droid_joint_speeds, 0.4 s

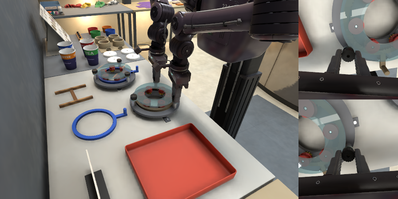R joints 131 18 -134 128 -46 15 -161, 354 -90 84, 0 0 -100, -15 -99 0, 26. L joints 107 29 -108 125 -74 6 168, 353 82 85, 0 0 -100, -27 -96 0, 27. Torso joints 716. Base. Camera 719 587 519, -35 -73 -59, -90 43 1

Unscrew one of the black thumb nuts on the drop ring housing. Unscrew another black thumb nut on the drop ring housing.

[-0.01, 0.00, -0.01, 0.00, 0.00, -0.01, -0.03, 0.67, 0.03, 0.00, -0.04, 0.01, 0.03, 0.00, 0.02, 0.62, 0.003, 0.000, 0.000, 0.000]
